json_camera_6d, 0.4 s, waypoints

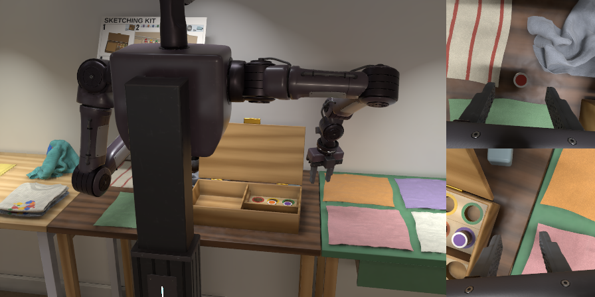R 333 103 1634, -5 81 58, 97 -9 22, 47. L -235 34 1785, 6 77 63, 99 5 -16, 64. Base. Camera 814, -1 -93 -36
{"right": {"position": [0.333, 0.103, 1.634], "rotation": [-0.233, -0.574, 0.785, 0.971, -0.092, 0.220], "gripper": 0.047}, "left": {"position": [-0.235, 0.034, 1.785], "rotation": [0.157, -0.630, 0.761, 0.986, 0.052, -0.161], "gripper": 0.064}, "base": [0.000, 0.000, 0.000]}

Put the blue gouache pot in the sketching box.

{"right": {"position": [0.382, 0.079, 1.687], "rotation": [-0.379, -0.509, 0.773, 0.923, -0.150, 0.354], "gripper": 0.050}, "left": {"position": [-0.234, 0.034, 1.785], "rotation": [0.157, -0.630, 0.761, 0.986, 0.052, -0.161], "gripper": 0.064}, "base": [0.000, 0.000, 0.000]}
